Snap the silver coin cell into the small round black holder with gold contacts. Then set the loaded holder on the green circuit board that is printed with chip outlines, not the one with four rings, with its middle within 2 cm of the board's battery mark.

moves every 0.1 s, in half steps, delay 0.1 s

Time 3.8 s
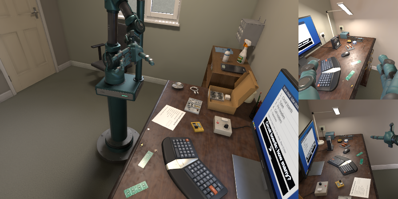C535 R491581432517518403402510484121t500429645i535603629m512568647r488568647l465603629

R518576504531494508500t500509499m500490499r500490499
R520584504535494508500t500508500m500490500r500490500
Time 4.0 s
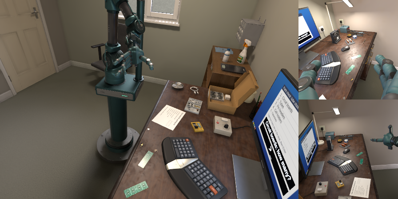C535 R493589433518530406402509484106t500436645i535603629m512559647r488559647l465603629

R522586504535494508500t500507500m500490500r500490500
R522588504535494508500t500507499m500489500r500489500
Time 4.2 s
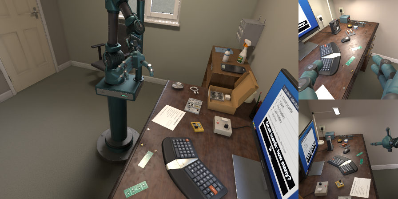C535 R494596433519538409402509483099t500439645i535603629m512555647r488555647l465603629

R520588502535494508500t500507499m500488497r500488497
R520588502535494508500t500508499m500488493r500488493
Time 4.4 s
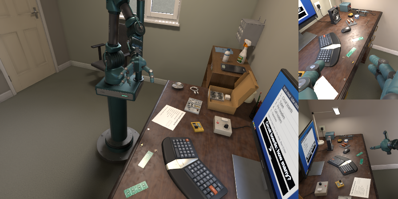C535 R496604434519549415402508483088t500442645i535603629m512548646r488548646l465603629

R522590501535494508500t500509500m500489489r500489489
R522592501535494508500t500509499m500490487r500490487
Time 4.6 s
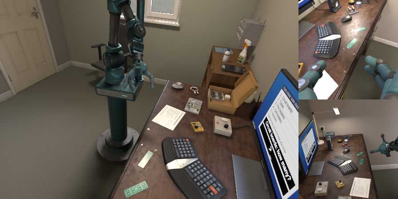C535 R498613434519559421402507482076t500446644i535603629m512540642r488540642l465603629

R522592501535494508500t500510496m500490491r500490491
R520592498533494508500t500511492m500490495r500490495
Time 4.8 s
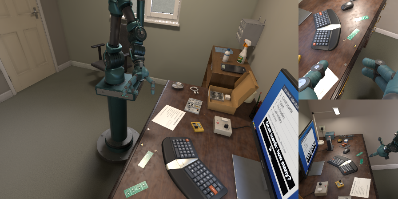C535 R500622434519568429402507481065t500450644i535603629m512533633r488533633l465603629

R521594496533494508500t500511489m500490498r500490498
R521596494532494506500t500510487m500490499r500490499
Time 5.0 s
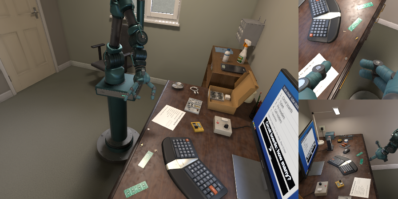C535 R502631434518576437402506479052t500458640i535603629m512527631r488527631l465603629

R523598493532496506500t500509490m500495500r500495500
R521598490530496505500t500509494m500495500r500495500
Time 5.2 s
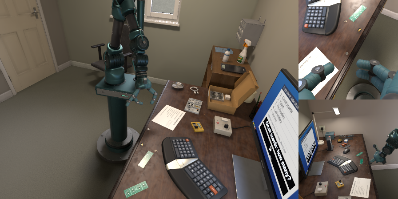C535 R505643434517584448403506478037t500466630i535603629m512521630r488521630l465603629

R519592490525496507500t500508498m500496500r500496500
R516578488518496504500t500507500
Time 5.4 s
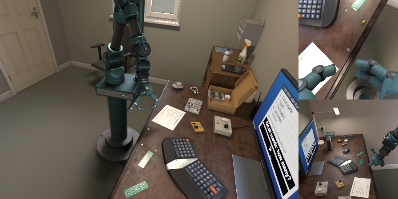C535 R506651433516587454403506478032t500469628i535603629m512519630r488519630l465603629

R513560489512498503500t500508501
R509544489508498501500
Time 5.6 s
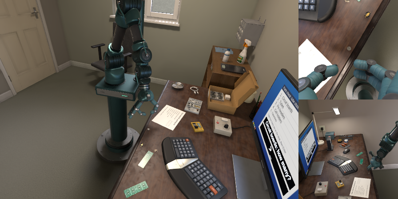C535 R508658432515590459403506477026t500473628i535603629m512517630r488517630l465603629

R505530493t500506500
R503522492t500505499
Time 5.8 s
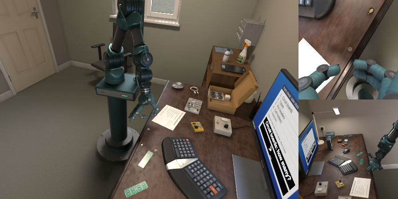C535 R509662431515591462403506477023t500476629i535603629m512517630r488517630l465603629

R502514496t500501499m500499500r500499500
Rt500504498i500496503m500496499r500496499l500496503
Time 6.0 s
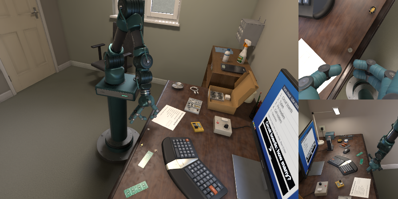C535 R509664430515591462403506477020t500479628i535603629m512517630r488517630l465603629

R500500498t500502500i500500501m500500501r500500501l500500501
Rt500503499i500499501m500499499r500499499l500499501
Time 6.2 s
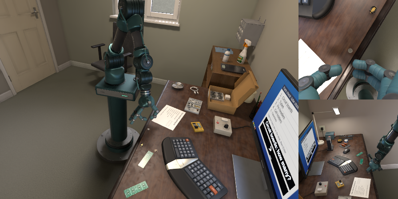C535 R509664430515591462403506477017t500480628i535601631m512515630r488515630l465601631

Rt500501501i500502498m500502501r500502501l500502498
R500502500504500502500
R501512492513500506500
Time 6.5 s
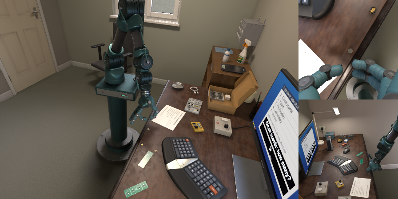C535 R509664430515591462403506477017t500481628i535601630m512516630r488516630l465601630

R502520486525500509500
R502528480533500512500
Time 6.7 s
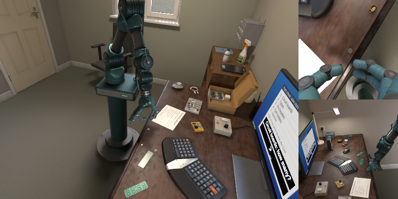C535 R509666429513593466403505477018t500481628i535602629m512516631r488516631l465602629

R503530478537500514500
R503532478535500514500
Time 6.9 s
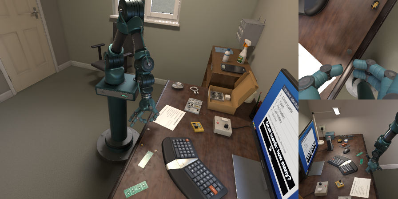C535 R509668428509597477403503477018t500481629i535602629m512517631r488517631l465602629

R502532480533500512500
R502528486525500509500
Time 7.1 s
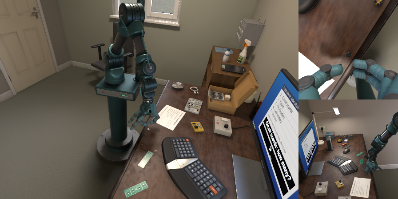C535 R509671426505599486403502478018t500481629i535602629m512517631r488517631l465602629

R501524490517500506500
R501518494
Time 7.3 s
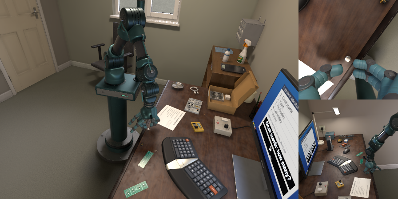C535 R509674425502600496402501478018t500481629i535602629m512517631r488517631l465602629

R500512498504500502500
R500506500
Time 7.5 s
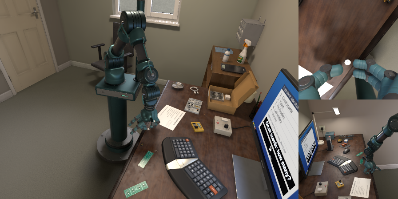C535 R510676424500600499402500478018t500481629i535602629m512517631r488517631l465602629

hold
hold
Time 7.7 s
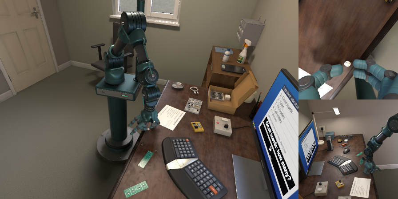C535 R510676424500600500402500478018t500481629i535602629m512517631r488517631l465602629

hold
R500502500
R500504500
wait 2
Rt500504500m500496500r500496500
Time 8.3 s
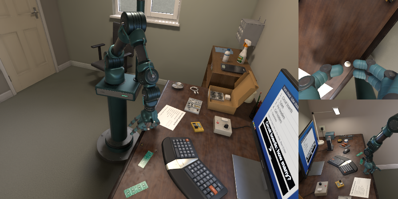C535 R510676424500600500402500478018t500481628i535602629m512517631r488517631l465602629

Rt500505500m500495500r500495500
Rt500505500m500495500r500495500
Rt500504500m500495500r500495499
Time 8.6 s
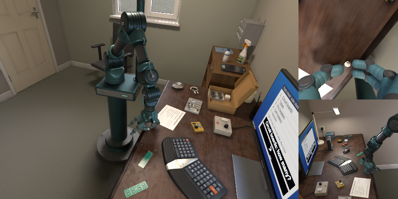C535 R510676424500600500402500478013t500483628i535602629m512514630r488514631l465602629

Rt500503500m500495500r500499499
Rt500503500m500495500
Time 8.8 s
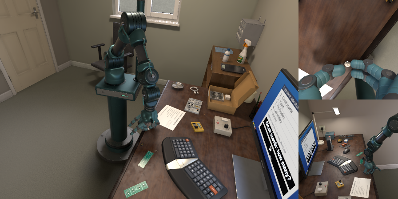C535 R510676424500600500402500478008t500486628i535602629m512511630r488512631l465602629

Rt500499500m500499500r500498499
Rt500501499i500498502m500498499r500497499l500498502
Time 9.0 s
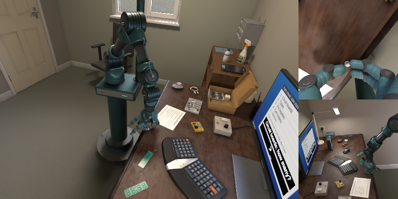C535 R509676424500600500402500478007t500486628i535602629m512510631r488511630l465602629

Ri500496503l500496503
Rt500502499i500495504r500498500l500495504
R500498498i500495504r500498500l500495504
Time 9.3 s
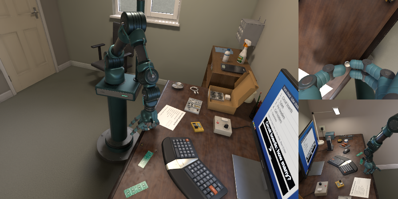C535 R510676424500600500402500478006t500486628i535599632m512510631r488509630l465599632

R500492496498502498500
R497482490494508497500i500496503m500497499l500496503
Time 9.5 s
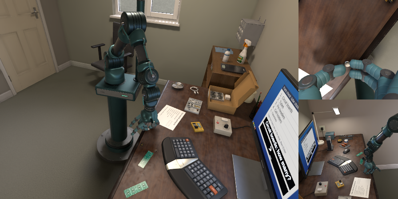C535 R510676424500600500402500478006t500486628i535597633m512510631r488509630l465597633

R492474479488518497500t500502499i500495504l500495504
R489472471482524496500t500503499
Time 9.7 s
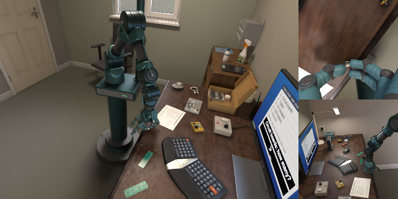C535 R509674423501600497402500481005t500486628i535595635m512510631r488508630l465595635

R488474464479528494500i500495503r500499500l500495503
R486478462477530493500i500494504l500494504
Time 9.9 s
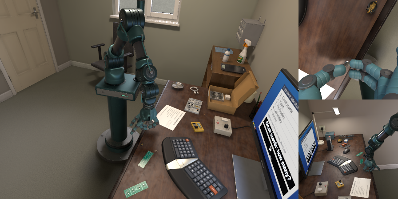C535 R508672420502600491401501490005t500486628i535592637m512510631r488508630l465592637

R485480458477532493500m500496498
R487484458477532493500
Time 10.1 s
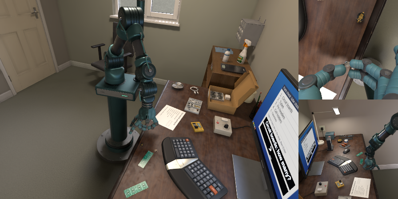C535 R507669415503598481400504503005t500486628i535588640m512510631r488507630l465588640

R485486458477532493500
R486488460477532493500
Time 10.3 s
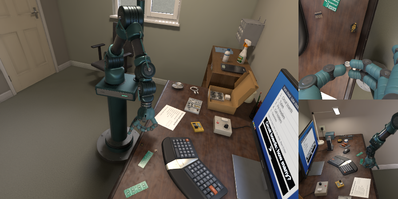C535 R506668411503597475401506510005t500486628i535587640m512510631r488507630l465587640

R486488460477532493500
R488490462479530494500
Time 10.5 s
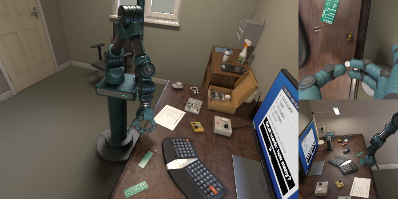C535 R504666406502594466403510523005t500486628i535587640m512510631r488507630l465587640

R490492467481526494500
R493494477486518496500
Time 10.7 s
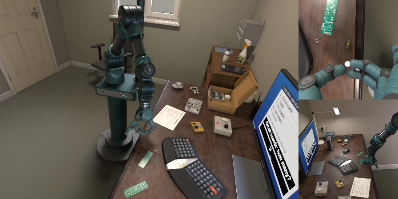C535 R503666403501592460406514531005t500486628i535587641m512510631r488507630l465587641

R497496488492510499500
hold
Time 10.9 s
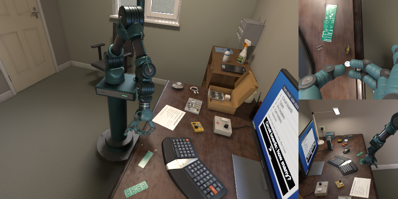C535 R502665401500590457407516534005t500486628i535587641m512510631r488507630l465587641

R500500500
hold
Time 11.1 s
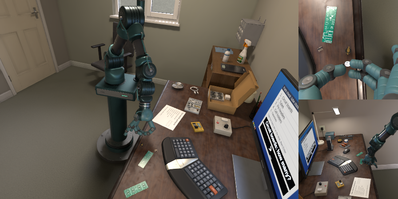C535 R502665401499590457408516535005t500486628i535587641m512510631r488507630l465587641

R498502500502500500500
R499508492514500500500
R500516484528500499500
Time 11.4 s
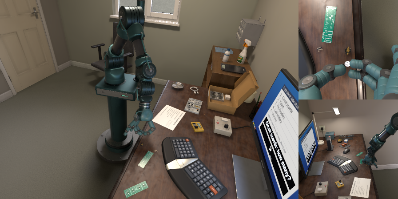C535 R502666401499591459408515535005t500486628i535587641m512510631r488507630l465587641

R499522478538500498500
R499524478542500499500
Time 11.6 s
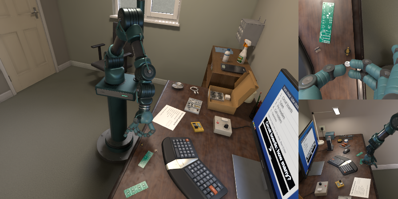C535 R502668399499596471408511537005t500486628i535587641m512510631r488507630l465587641

R499526478542498499500
R498526480538498498500
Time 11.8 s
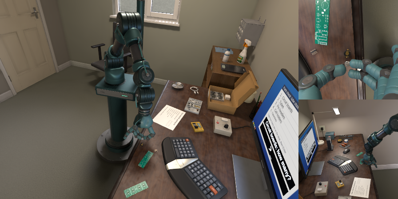C535 R502670397500599485408505538005t500486628i535587641m512510631r488507630l465587641

R498524484528500499500
R499520490518500500500
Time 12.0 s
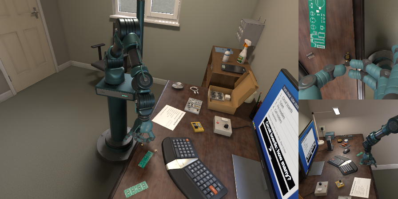C535 R502672396500600494407502538005t500486628i535587641m512510631r488507630l465587641

R498514496510500499500
R500508498
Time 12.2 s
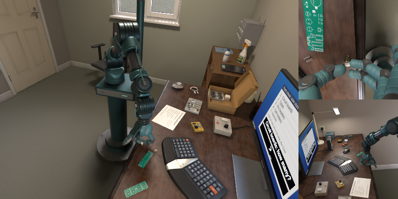C535 R502674395500600500407500538005t500486628i535587641m512510631r488507630l465587641

R500504500
hold
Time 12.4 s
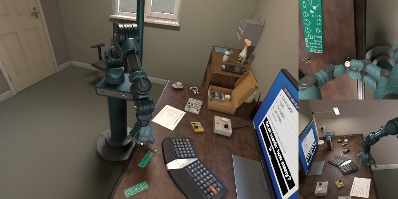C535 R502674395500600500407500538005t500486628i535587641m512510631r488507630l465587641

R500502500
hold
hold
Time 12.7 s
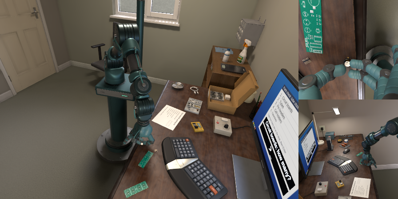C535 R502675395500600500407500538005t500486628i535587641m512510631r488507630l465587641

Rt500501500m500497499
R500500498t500501500m500499500
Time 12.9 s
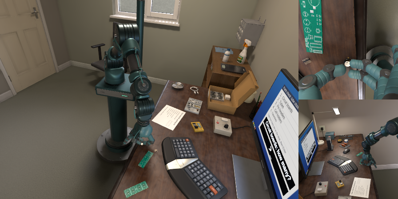C535 R502675395500600500407500538005t500486628i535587641m512510631r488507630l465587641

Rt500499500m500501500r500501500
R500502500
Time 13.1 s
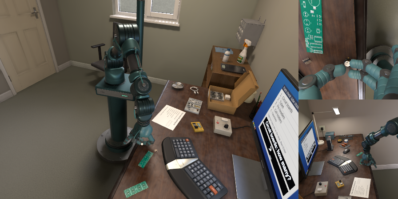C535 R502675395500600500407500538005t500486629i535587641m512510631r488507630l465587641

Rt500498500m500502500r500502500
Rt500496500i500507496m500505500r500507501l500507496
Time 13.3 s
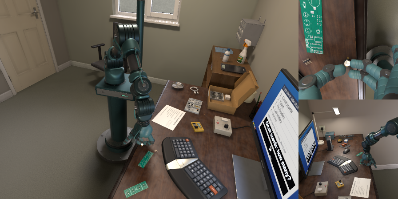C535 R502675395500600500407500538006t500486629i535587641m512511631r488508630l465587641

Rt500494500i500511492m500506500r500509501l500511492
Rt500496499i500511492m500505499l500511492
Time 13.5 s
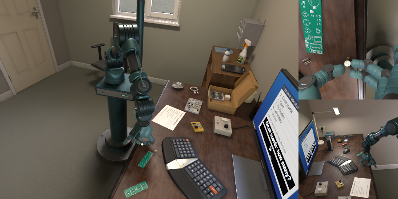C535 R502675395500600500407500538010t500484629i535591638m512514631r488511630l465591638

Rt500497500i500509493l500509493
Rt500499500
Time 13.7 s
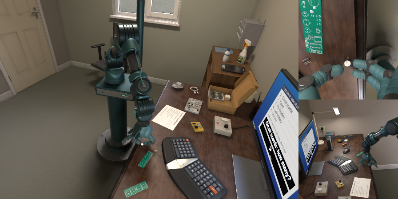C535 R502675395500600500407500538017t500481628i535599632m512517631r488516631l465599632

R494498499i500503497l500503497
R484492500
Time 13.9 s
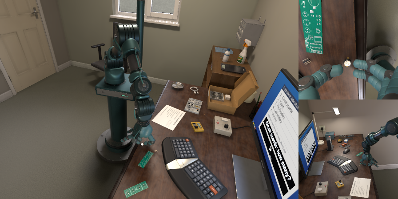C535 R502675395500600500407500538018t500481628i535602630m512517630r488517631l465602630

R478492501i500501499l500501499
R482498502
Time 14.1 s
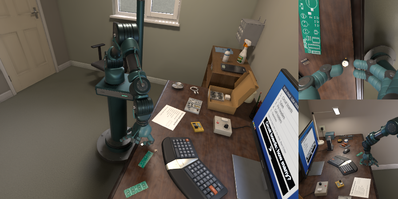C535 R500674395500600500407500538018t500481628i535602630m512517630r488517631l465602630

R488504503
R494506501
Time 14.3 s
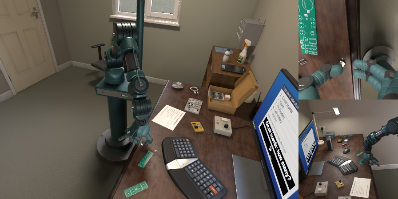C535 R498674395500600500407500538019t500481628i535603629m512517630r488517631l465603629

R498506500
R500508498
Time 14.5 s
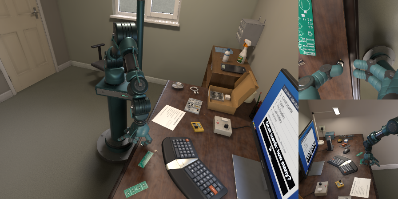C535 R498675395500600500407500538019t500481628i535603629m512517630r488517631l465603629

R500508498
R498510498
